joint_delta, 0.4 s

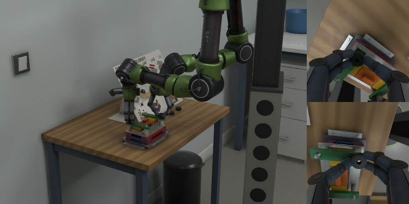R joints -47 -19 114 -31 -72 -123, 318 -39 111, -4 1 -100, -99 10 4, 18, tips 0 -17 144, 12 18 145, -12 18 146. L joints -18 -5 101 33 -77 119, 429 50 112, -1 4 -100, 21 -98 -4, 18, tips 0 18 143, 12 -16 145, -12 -17 146. Torso joints 822. Base. Camera -142 1820 848, 24 -91 -34, -97 -26 0

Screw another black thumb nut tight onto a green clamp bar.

R472553458426273800485t500526487i500482493m500478491 L512555441555290209485t500476488i500521491m500523490 B500500500
